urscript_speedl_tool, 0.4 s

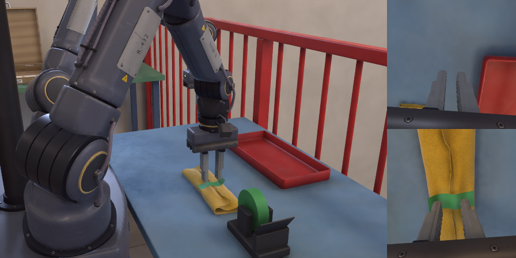R 44 431 878, 0 100 0, -94 0 -35, 24. L 30 351 1147, 0 100 0, 94 0 35, 13. Base. Camera 474, 0 34 94, 100 0 0

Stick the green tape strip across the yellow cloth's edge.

speedl(in_tool([0.000, 0.002, 0.034, 0.00, 0.00, 0.00]), a=5) # right
rq_move(200) # right
speedl(in_tool([0.000, 0.001, 0.000, 0.00, 0.00, 0.00]), a=5) # left
rq_move(225) # left
set_base([0.000, 0.000, 0.000])
